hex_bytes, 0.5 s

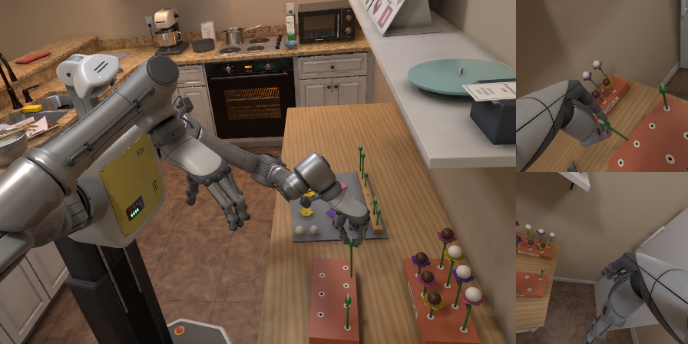R -124 429 576, 0 100 0, 81 0 -59, 104, tips 9 -10 133, 25 112 135, 7 113 135, -11 113 131. L 179 750 797, 0 100 1, -90 0 43, 3, tips 16 -37 134, 18 -63 136, 7 -49 68, -12 -46 60. Base. Camera 1776, -6 53 85, 99 11 0

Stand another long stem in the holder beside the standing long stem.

7F6803802800800800000800800800800800800800800800800800800B817938887FF8038C3FFF800800800800800800800800800800800800800800800
